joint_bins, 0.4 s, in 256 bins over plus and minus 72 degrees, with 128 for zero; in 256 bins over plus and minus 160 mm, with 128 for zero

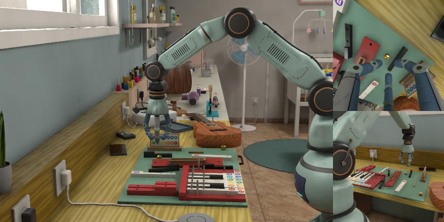R joints 12 34 82 3 54 72, 541 -119 99, 0 1 -100, 8 -100 -1, 33, tips 0 -24 147, 21 12 146, -21 12 147. Torso joints 196. Base. Camera 371 1483 521, 8 -98 -20, -100 -8 -1

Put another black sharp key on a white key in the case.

131 143 108 129 133 125 60 128 128 128 128 128 128 128 128 128 128 128 128 128
